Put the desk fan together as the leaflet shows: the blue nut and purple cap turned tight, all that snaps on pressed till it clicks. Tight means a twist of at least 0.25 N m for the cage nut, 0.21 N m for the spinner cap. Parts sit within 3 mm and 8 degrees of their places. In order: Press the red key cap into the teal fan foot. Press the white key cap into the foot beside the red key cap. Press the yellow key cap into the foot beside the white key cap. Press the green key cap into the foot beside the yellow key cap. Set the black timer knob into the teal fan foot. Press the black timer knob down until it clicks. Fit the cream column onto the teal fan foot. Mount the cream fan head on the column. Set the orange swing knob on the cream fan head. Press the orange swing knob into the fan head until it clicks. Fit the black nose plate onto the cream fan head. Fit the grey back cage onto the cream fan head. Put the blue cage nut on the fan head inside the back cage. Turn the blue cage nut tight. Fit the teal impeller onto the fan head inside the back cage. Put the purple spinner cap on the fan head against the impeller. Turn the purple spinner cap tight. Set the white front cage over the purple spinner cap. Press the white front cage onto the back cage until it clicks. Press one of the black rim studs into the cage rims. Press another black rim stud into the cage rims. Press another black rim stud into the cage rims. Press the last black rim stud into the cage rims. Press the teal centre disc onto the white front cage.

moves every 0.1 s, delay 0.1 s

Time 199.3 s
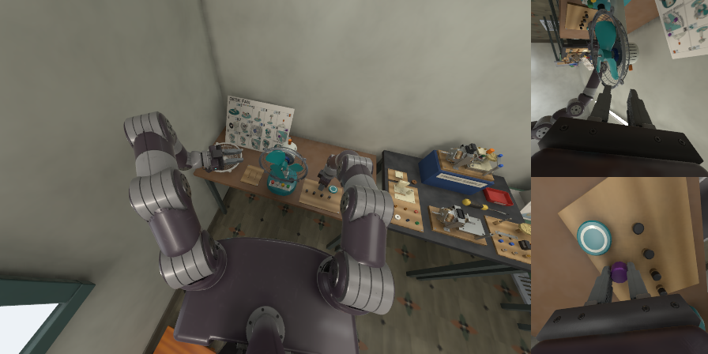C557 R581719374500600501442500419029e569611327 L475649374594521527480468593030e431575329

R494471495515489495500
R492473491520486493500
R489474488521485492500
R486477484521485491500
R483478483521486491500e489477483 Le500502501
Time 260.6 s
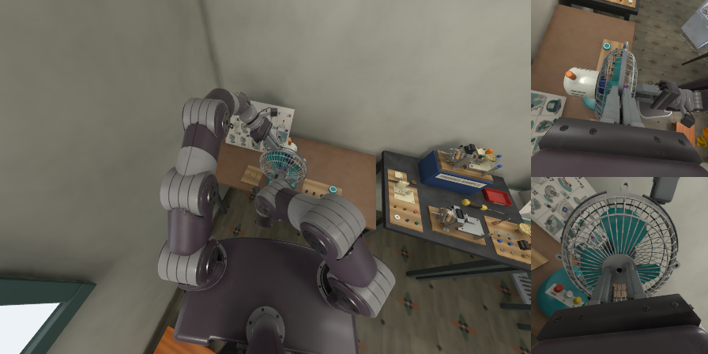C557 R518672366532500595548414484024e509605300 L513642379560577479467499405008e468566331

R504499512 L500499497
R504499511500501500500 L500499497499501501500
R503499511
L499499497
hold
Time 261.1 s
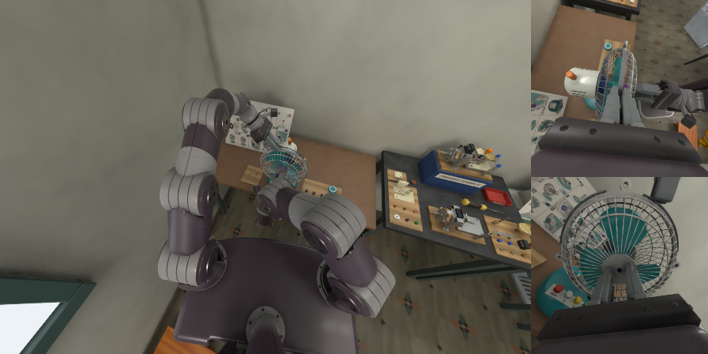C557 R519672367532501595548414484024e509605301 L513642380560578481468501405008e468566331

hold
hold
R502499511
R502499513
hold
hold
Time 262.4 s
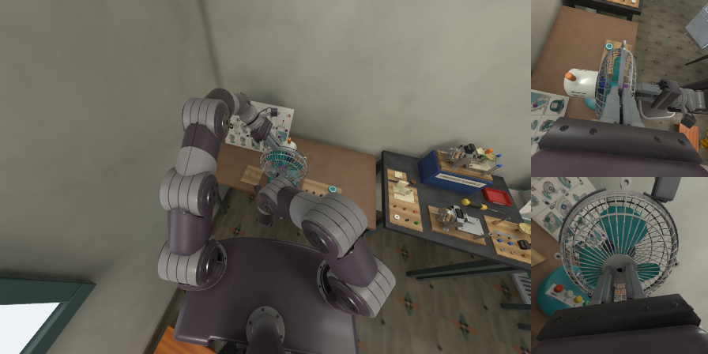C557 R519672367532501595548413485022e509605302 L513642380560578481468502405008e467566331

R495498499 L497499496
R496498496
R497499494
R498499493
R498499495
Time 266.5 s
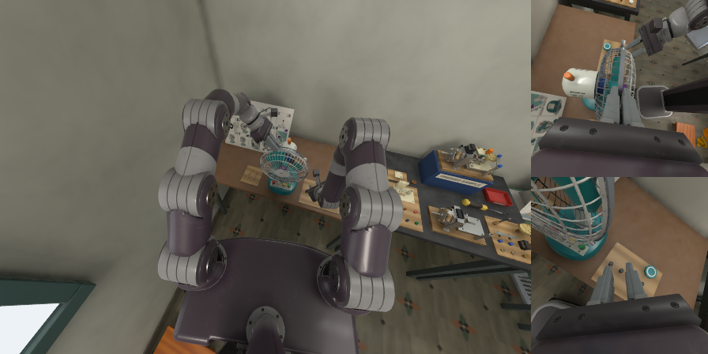C557 R561687357506578562588467533024e558573323 L513642379560577479468500405008e467567330

R514523506473506504500
R504519505480503503500
R497514503488501502500
R494512503492499502500
R497512503493499501500
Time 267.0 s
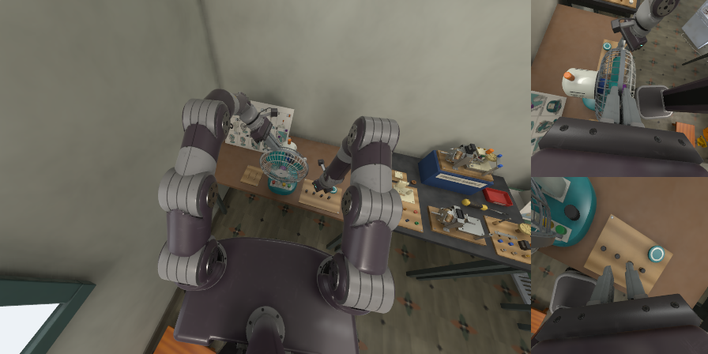C557 R568697360504596528593486535024e562575324 L513642379560578479468499405008e467567330

R498511503493500500500
R493511503493499502500e497516502 Le500502500
R491512504494499503500e498517503 Le500499503
R486518507497498506500
R481525511500497507500
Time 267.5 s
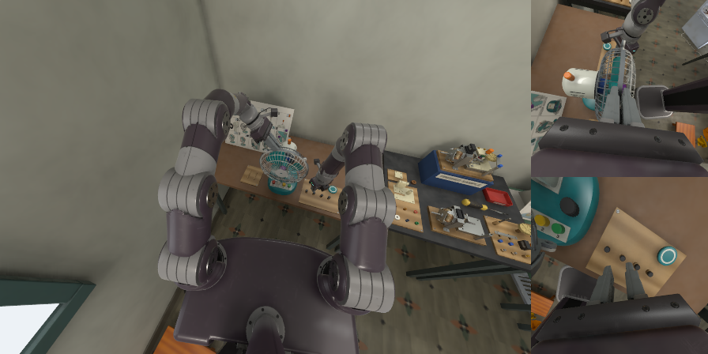C557 R566704362501599515592493538024e561582327 L513642379560578479468500405008e467566330

R483525509501497505500
R490519506501498503500
R495510502
R498503500
hold
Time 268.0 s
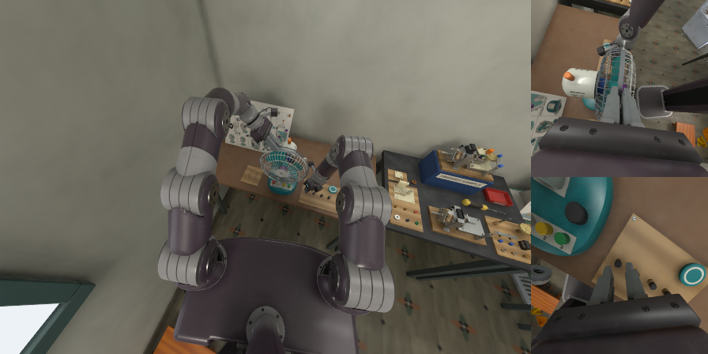C557 R560714366492599515591501541024e560594330 L513642379560578479468499405008e467566330

R500498499501500500500
hold
R499499499
hold
hold
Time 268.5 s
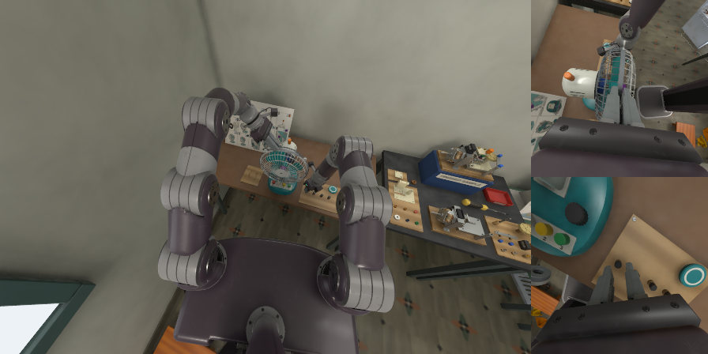C557 R560714367492598516591501541024e560594330 L513642379560578479468500405008e467566330

R499505498500499500500
R498512498
R498513498
R498510499
R498505500
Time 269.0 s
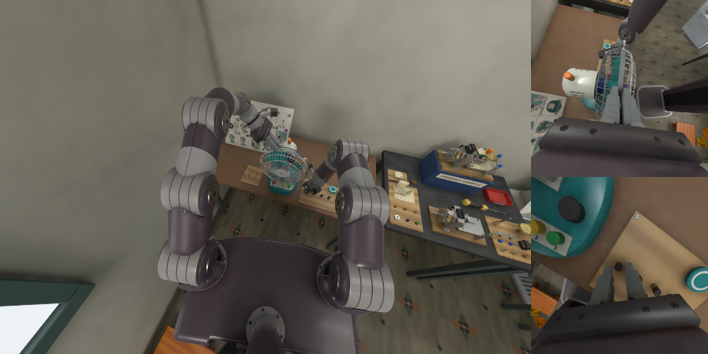C557 R559719366492598515591501542024e560598330 L513642379560578479468499405008e467566330

R499501499
hold
hold
R499499499500500500476
hold
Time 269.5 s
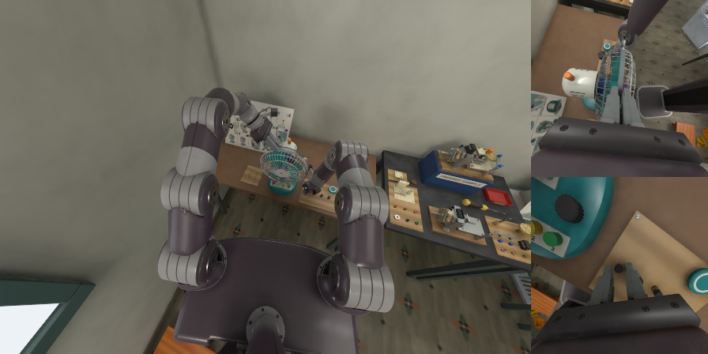C557 R559720367492598515591501542024e560599330 L513642379560578479468500405008e467566330

R499499498
hold
R499497499
R500485499
R504472499501498499500
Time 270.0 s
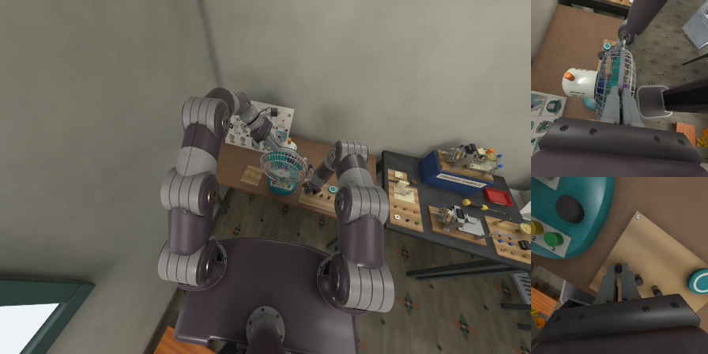C557 R559719367492598515591501542012e560599330 L513642379560578479468499405008e467566330

R518460498501493497500
R532453498502488495500
R539448497503483492500
R537446497504480490500
R529448497506477487500
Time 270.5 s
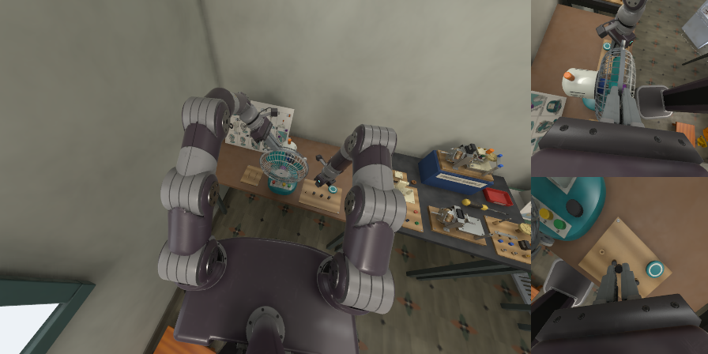C557 R572697366497598519581491558012e565581325 L513642379560578479467499405008e467566330

R519451497508477486500
R509458497510478486500
R502464498510479487500e493476476 Le500501501
R497469498510481489500
R493473497510483490500e487497459 Le500501500
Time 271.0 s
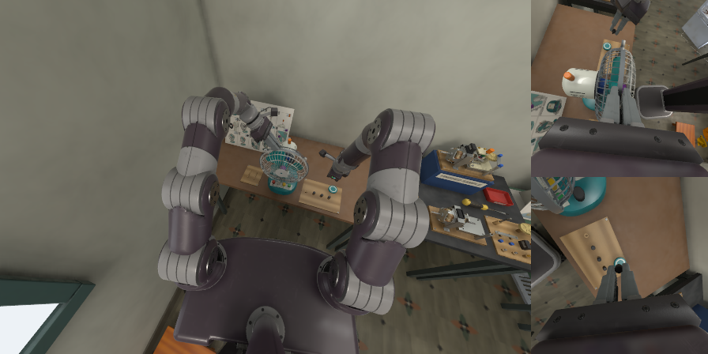C557 R579674366509593536548464580012e565561313 L513641379560578479468499405008e467565330

R490476497511483490500e487501459 Le500500501
R484475496513481488500
R479474495514479487500
R475476496514479486500
R473477495514480485500
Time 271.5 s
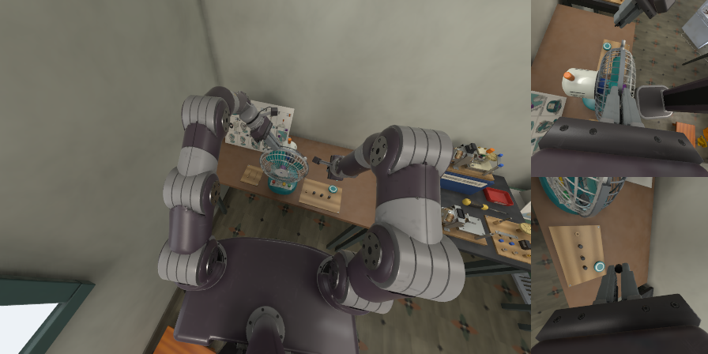C557 R572661365511580559510440580012e559557296 L513641379560578479468499405008e467565331

R472478494514481484500
R471480494513482482500
R470482493511483479500e484496493
R469484492508484477500e482494498 Le500499502
R469486491505484476500e481495498
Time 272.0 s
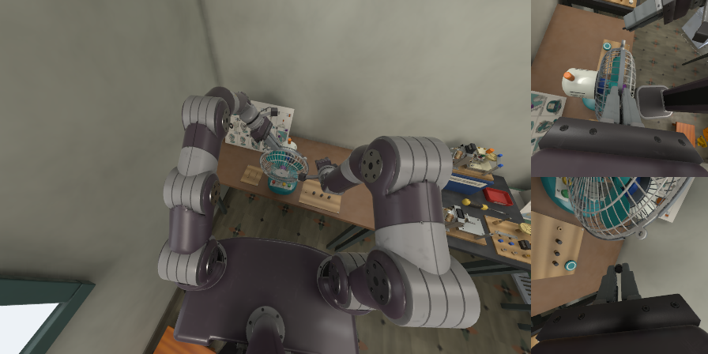C557 R558652363512561578463429560012e551554288 L513642379560578479468499405008e467566331

R469487490503485475500e481495497 Le500501501
R468488490502485475500
R467489490501485474500
R467491491501485474500
R467492492501486474500
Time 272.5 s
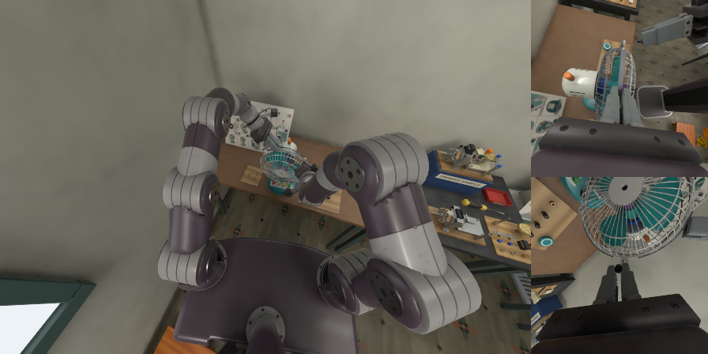C557 R542646358515552584421454542012e541552286 L513643379560578479468499405008e468566331

R466494494501487474500
R465495496500487474500
R465496499501487474500
R465498501501489473500
R464499505502491472500
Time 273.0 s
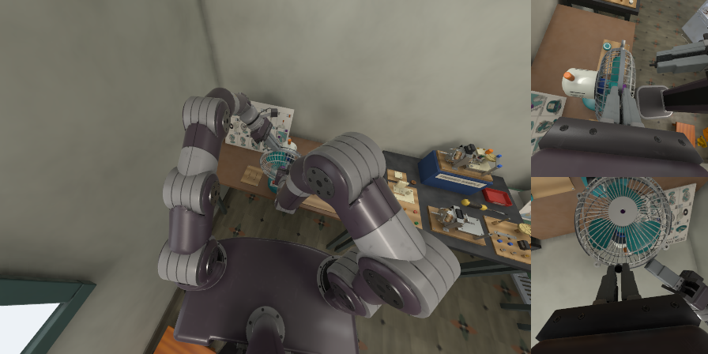C557 R524644357517543589402497520012e528553287 L513643379560577479468499405008e468566331

R464500509503493471500
R464502513503495471500
R465503517503498471500
R466504520503501472500
R469504522504503474500
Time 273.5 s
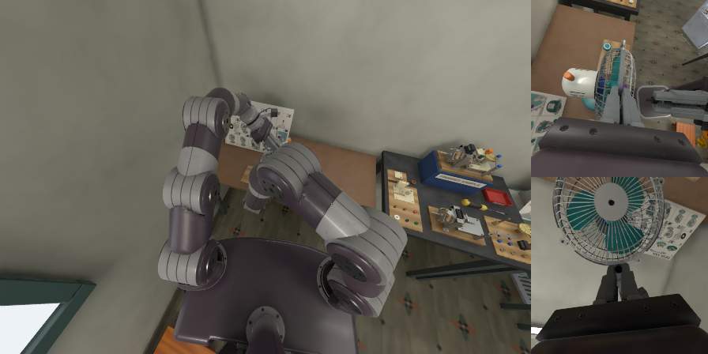C557 R506645364528528592412546513012e510564292 L513643379560577479468499405008e468566331

R475504521504504479500
R482503520503504483500
R490502518501503489500
R497500515501501495500
R501498509501500498500
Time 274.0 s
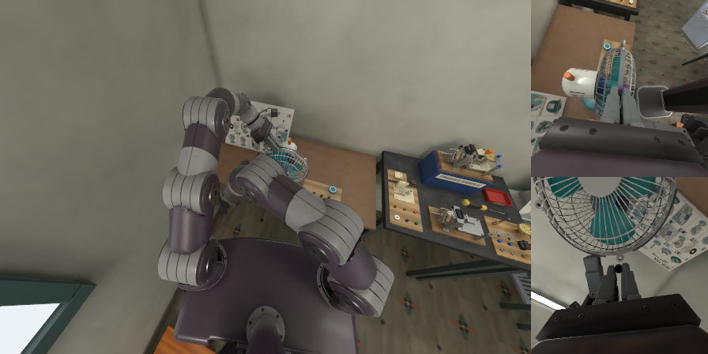C557 R496647375541513590432570521012e498580298 L513643379560577479468499405008e468566331

R501498503
hold
R500499499
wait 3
R504503499499499500500 Le499505499
R507506500499498501500
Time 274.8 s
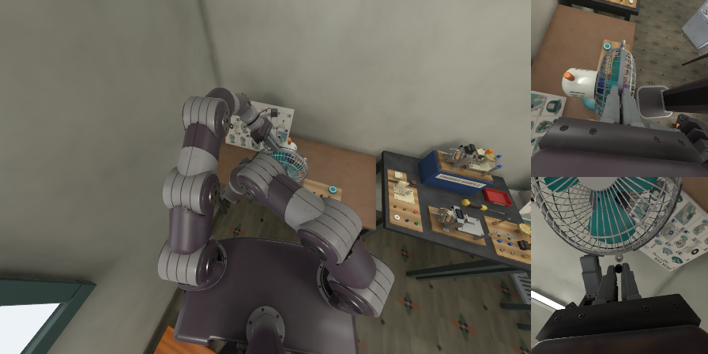C557 R497647377541512590432571521012e499581300 L513643379560577479468499405008e468566331

R507505504
R505502507
R503501506
R501499504
R501499503
